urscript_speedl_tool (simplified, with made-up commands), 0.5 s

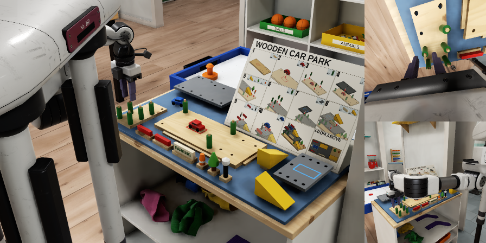R -216 663 1387, 0 100 0, 69 0 -73, 34. Base. Camera 757, -2 49 87, 100 4 0

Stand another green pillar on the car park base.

speedl(in_tool([0.000, -0.001, 0.066, 0.00, 0.00, 0.00]), a=5)
rq_move(177)
set_base([0.000, 0.000, 0.000])
